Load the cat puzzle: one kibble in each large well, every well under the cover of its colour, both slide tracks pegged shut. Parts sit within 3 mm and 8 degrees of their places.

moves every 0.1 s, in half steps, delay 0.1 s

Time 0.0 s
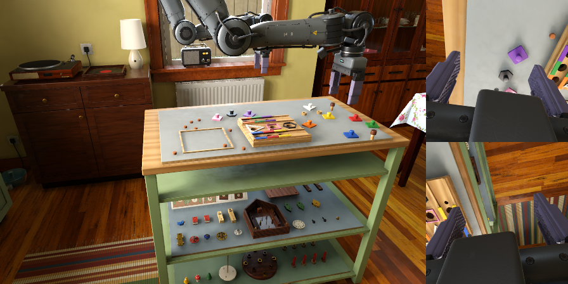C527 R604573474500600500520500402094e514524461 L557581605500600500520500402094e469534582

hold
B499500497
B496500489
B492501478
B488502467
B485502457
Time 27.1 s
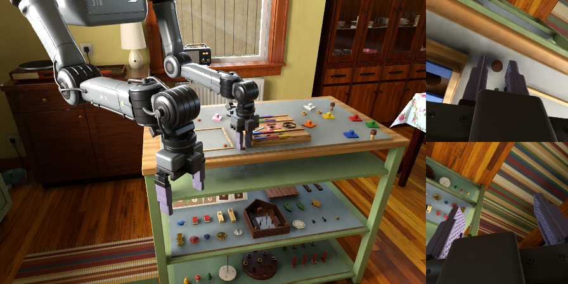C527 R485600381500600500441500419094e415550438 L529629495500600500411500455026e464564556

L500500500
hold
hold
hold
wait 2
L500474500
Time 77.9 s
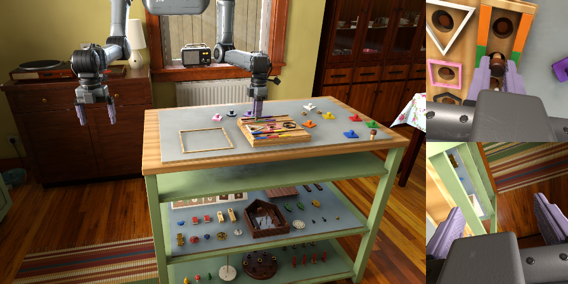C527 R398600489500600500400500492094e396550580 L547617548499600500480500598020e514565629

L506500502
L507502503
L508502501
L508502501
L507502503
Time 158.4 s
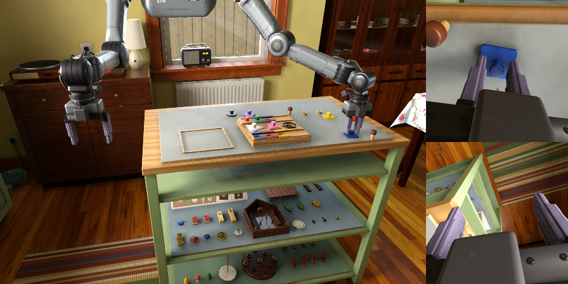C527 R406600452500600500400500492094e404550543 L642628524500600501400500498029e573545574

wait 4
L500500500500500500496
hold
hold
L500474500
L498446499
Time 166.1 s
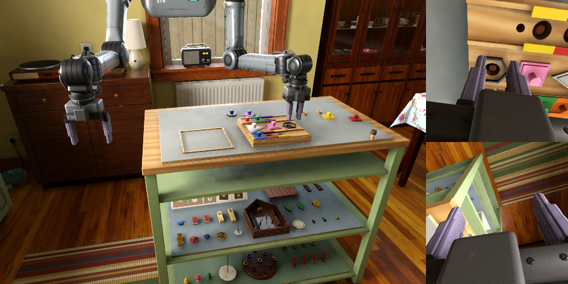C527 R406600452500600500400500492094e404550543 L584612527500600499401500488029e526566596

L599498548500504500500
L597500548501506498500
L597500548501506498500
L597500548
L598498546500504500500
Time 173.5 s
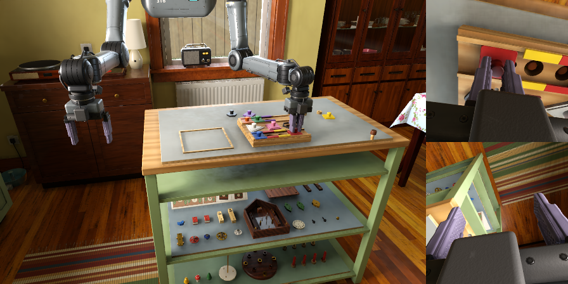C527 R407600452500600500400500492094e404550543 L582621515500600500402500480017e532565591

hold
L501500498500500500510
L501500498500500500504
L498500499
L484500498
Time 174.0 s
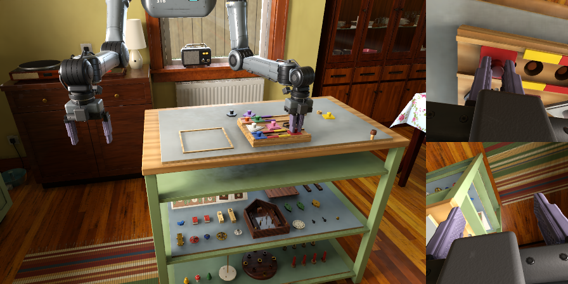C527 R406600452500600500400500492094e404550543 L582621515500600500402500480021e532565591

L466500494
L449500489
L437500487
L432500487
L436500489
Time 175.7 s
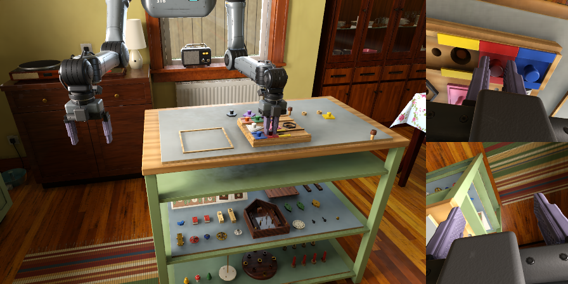C527 R406600452500600500400500492094e404550543 L556621510500600500402500480022e526566596

L501488503
L505466504
L523458517500502500503
L553466541500504500500
L574482560500506500500
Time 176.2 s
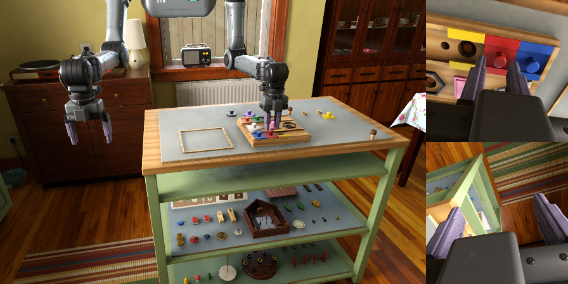C527 R406600452500600500400500492094e404550543 L558615512500600500402500481029e526566596

L578492564500508500500
L581498563500506500500
L581500563501506498500
L580500565501506498500
L580500565500506500500
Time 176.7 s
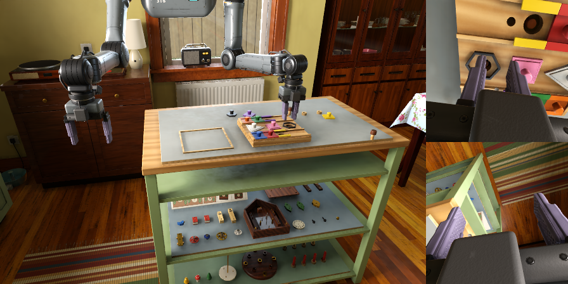C527 R406600452500600500400500492094e404550543 L580613529500600500401500487029e523566599

L581500563500506500500
L579498562501506498500
L580500565503506499500
L580500565502506501500
L581500563500506500500
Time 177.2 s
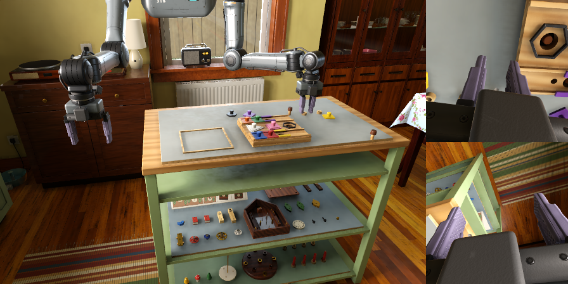C527 R406600452500600500400500492094e404550543 L602613547500600500400500493029e527566596

L581498563501506498500
L580500565501506498500
L581500563501506498500
L577508561500506500500
L574516558500506500500
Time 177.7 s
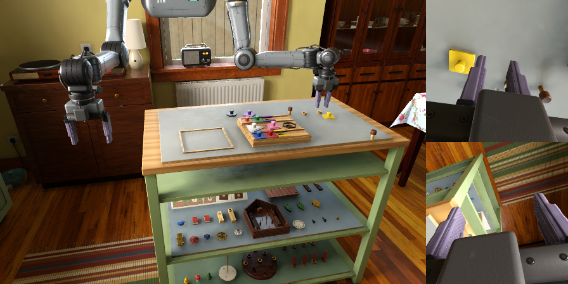C527 R406600452500600500400500492094e404550543 L624613564500600500400500499029e539564593

L558526545501506498500
L534530528501504498500
L512526513
L503512503
hold
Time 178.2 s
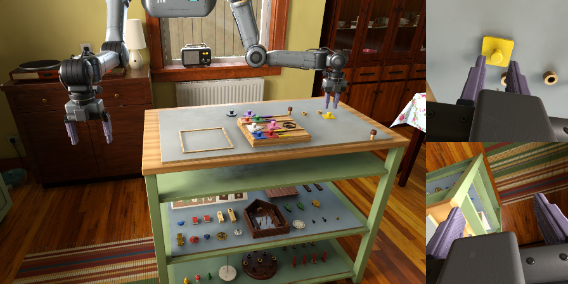C527 R406600452500600500400500492094e404550543 L637619574500600500400500503029e550562595

hold
hold
L500514500
L500526500
L500530500
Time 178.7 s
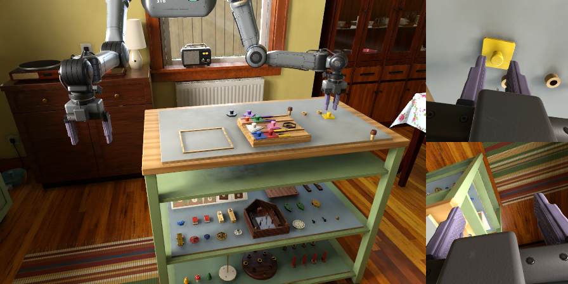C527 R406600452500600500400500492094e404550543 L637621574500600500400500503029e550562596

L502528501
L500522500
L500516500
hold
L500502500
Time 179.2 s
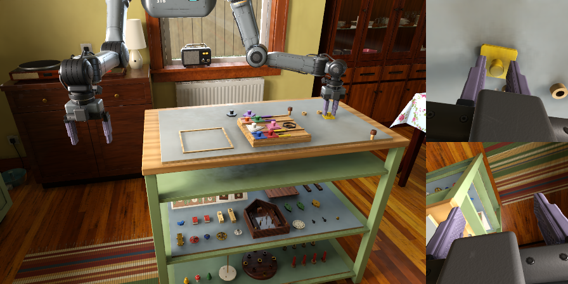C527 R406600452500600500400500492094e404550543 L637627574500600500400500503029e551562597

L500500500500500500485
hold
hold
hold
hold
hold
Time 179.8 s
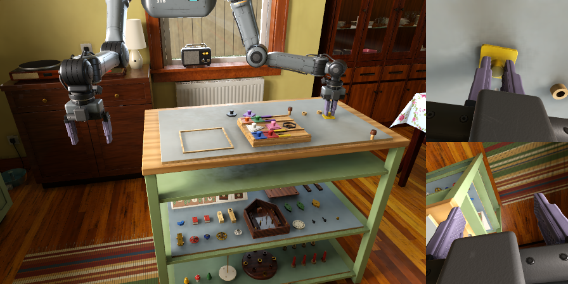C527 R406600452500600500400500492094e404550543 L637627574500600500400500503017e551562597

hold
L501500498500500500496
hold
L500500500
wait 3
L500476500
L497450497
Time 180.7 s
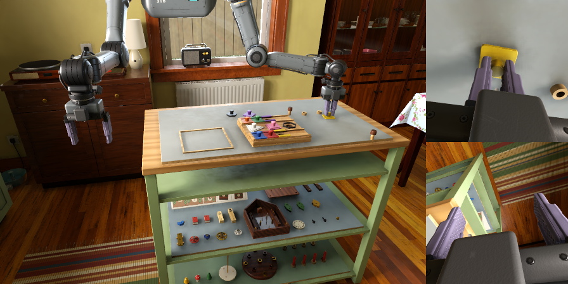C527 R406600452500600500400500492094e404550543 L637627574500600500400500503017e551562597

L487432484498496499500
L473426470496494500500
L454440451496492500500
L439462434497492501500
L431484429497492501500
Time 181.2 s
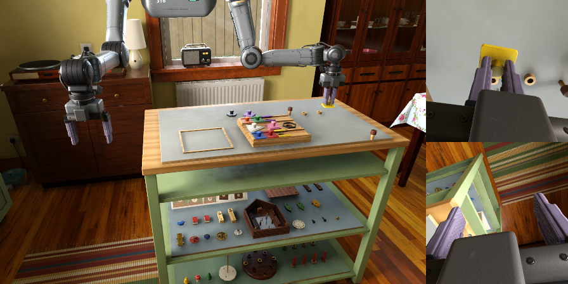C527 R407600452500600500400500492094e404550542 L630610566501600497400501498017e544563592

L429496426496492500500
L429502426496492500500
L430502424496492500500
L431500427496492500500
L431500427496494500500
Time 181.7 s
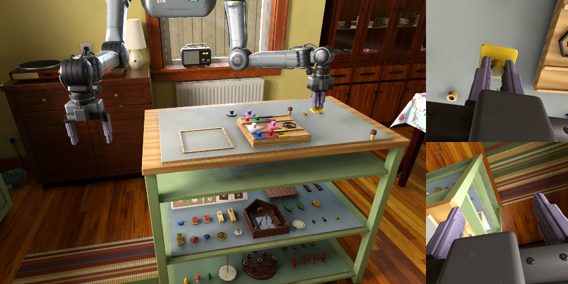C527 R406600452500600500400500492094e404550542 L610609546501600494400501490017e531565591

L429500426496494500500
L431500427496492500500
L431502427496492500500
L434504426496492500500
L438516432496492500500
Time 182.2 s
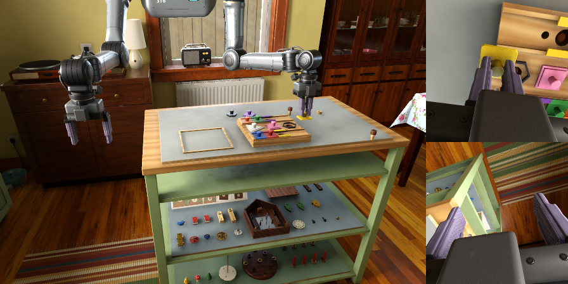C527 R406600452500600500400500492094e404550542 L591609526502600491401500483017e525565592

L447530443496494500500
L467538468
L489536489
L501520498498500499500
L500506500
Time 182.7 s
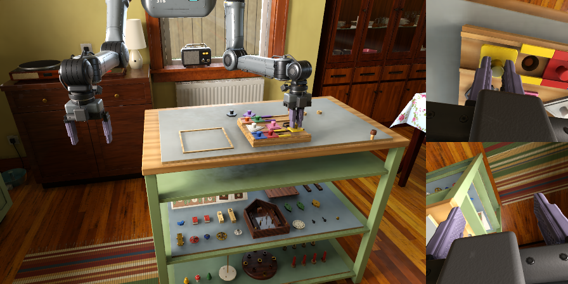C527 R406600452500600500400500492094e404550542 L582617516502599488402500480017e525565594

L500500500
hold
hold
hold
L500508500
L500514500
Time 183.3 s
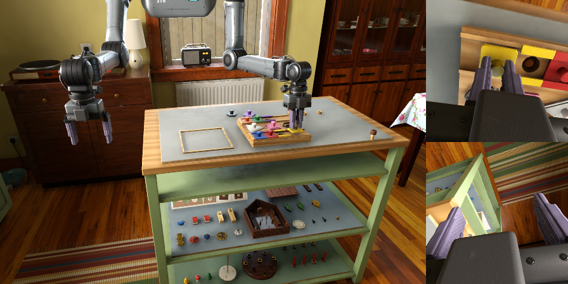C527 R406600452500600500400500492094e404550543 L582617516503599488402500480017e525565594

L501510503
L500506504
L499504504502500501500
L499506502506500502500
L501506498514500503500
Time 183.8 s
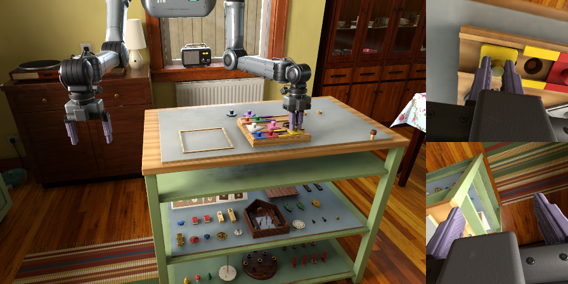C527 R406600452500600500400500492094e404550543 L582620516502599489402500480017e525565594

L501506496520500503500
L501504498516500504500
hold
hold
hold
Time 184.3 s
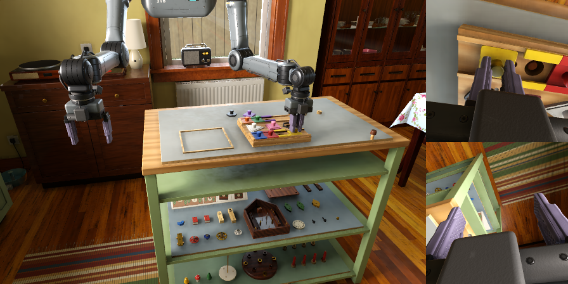C527 R406600452500600500400500491094e404550543 L582621516500600500402500479017e532565591

L501498498501500498510
L501498498501500498504
L498500499500500500500
L488500498
L474500495
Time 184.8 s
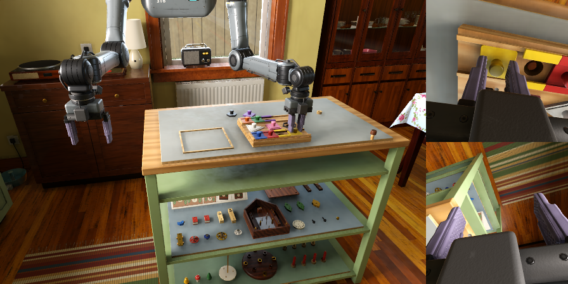C527 R406600452500600500400500492094e404550543 L581621515500600500402500479022e532565591

L462500492
L456500492
L458500493
L464500493
L474500495
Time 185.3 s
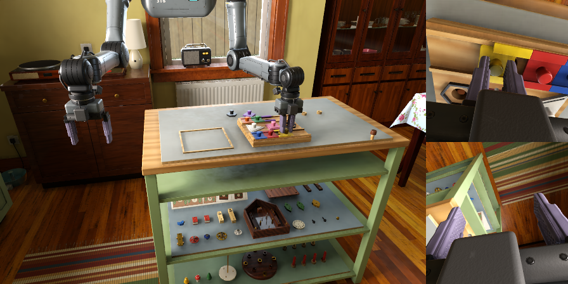C527 R406600452500600500400500492094e404550543 L571621513500600500402500480021e529565593

L482500496
hold
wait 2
L500500500500500500505
hold
hold
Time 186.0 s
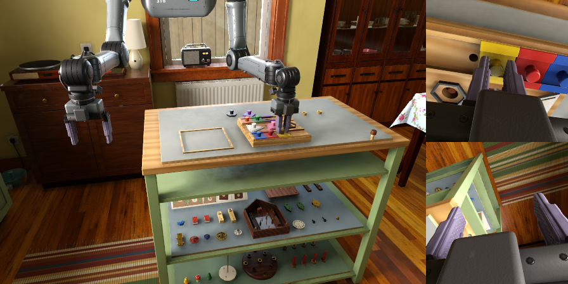C527 R406600452500600500400500492094e404550543 L568621513500600500402500479021e529565594

hold
hold
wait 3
Le507500503
hold
Le511500498
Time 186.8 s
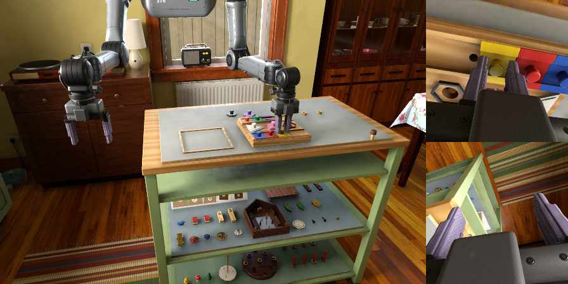C527 R406600452500600500400500492094e404550543 L568621513500600500402500479026e529565594

L500500500
Le514498492
hold
L500494500e514498490
L500472500e527498497
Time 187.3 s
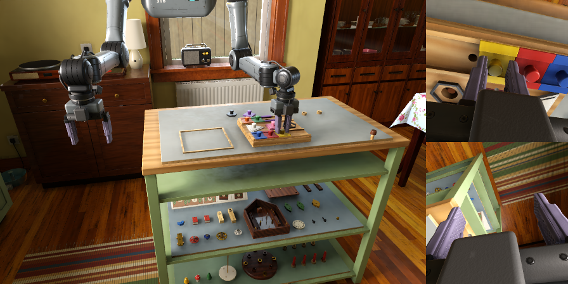C527 R406600452500600500400500492094e404550543 L568621513500600500402500480026e532565593

L501452498e535498505
L502448501e534496506
L499458502e530494505
L499478502e519496501
L500494500e507500498
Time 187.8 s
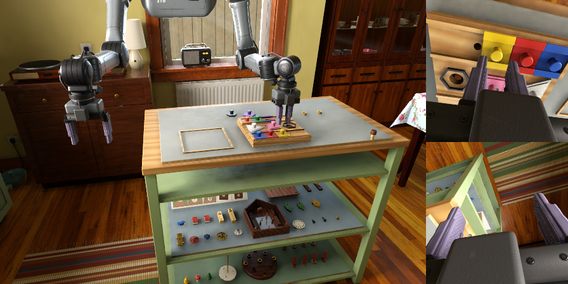C527 R406600452500600500400500491094e404550543 L568610513500600500402500480026e540564594

Le501500498
hold
B499499501
B498498508
B497495520
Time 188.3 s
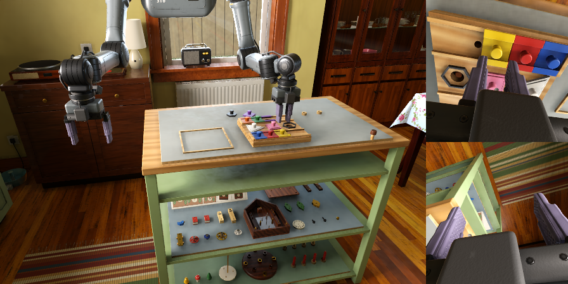C527 R407600452500600500400500491094e404550543 L568609513500600500402500479026e541564594

B495491533
B493488546
B491485556
B490483564
B489482570
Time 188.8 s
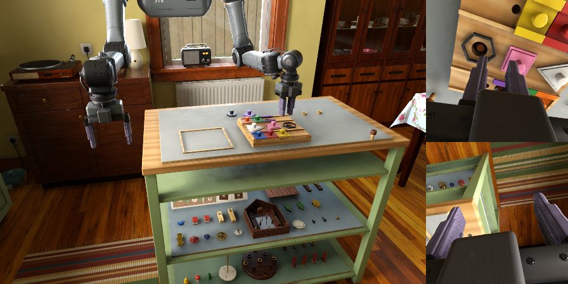C527 R426600448500600500403500475094e408550537 L575609534500600500407500464026e536564608

B489481573
B489480574
B490481572
B490482567
B491484560
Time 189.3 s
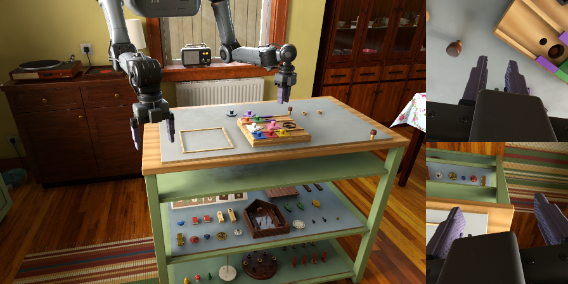C527 R459600448500600500414500450094e417550529 L579609572500600500420500440026e522564632

B492487551
B494490541
B496493529
B498496515
hold
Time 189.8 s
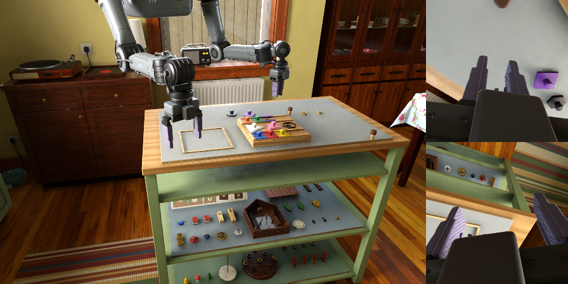C527 R479600453500600500423500436094e425550525 L577609594500600500431500428026e509564645

hold
hold
hold
hold
R500496500 L500496500
R500482500e500482500 L500482500e500482500
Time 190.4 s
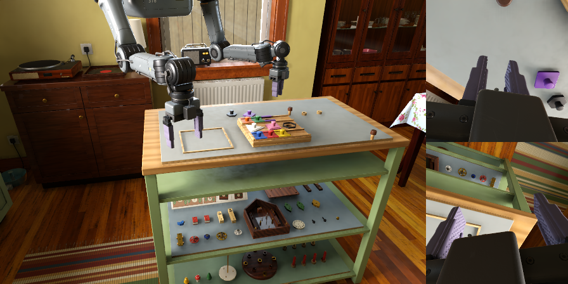C527 R479600452500600500423500436094e425550525 L577609594500600500431500428026e509564646

R500466500e500464500 L500466500e498464499
R501454498e500456500 L503454499e500456500
R500450500e500458500 L500450500e503458503
R500452500e500458500 L500452500e503458503
R500462500e500458500 L500462500e498458499
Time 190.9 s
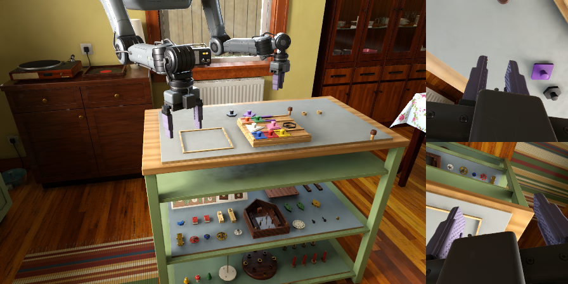C527 R479590452500600500423500436094e425542525 L577600594500600500431500427026e509555646

R500478500e500464500 L500478500e494466493
hold
hold
hold
hold
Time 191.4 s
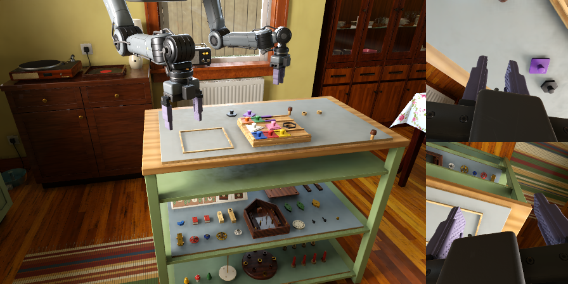C527 R479585452500600500423500436094e425535525 L577594594500600500431500427026e508549645

hold
R500498500 L479510492500498500503
L456524486500494500500
L432540476500490500500
L421548472500488500500
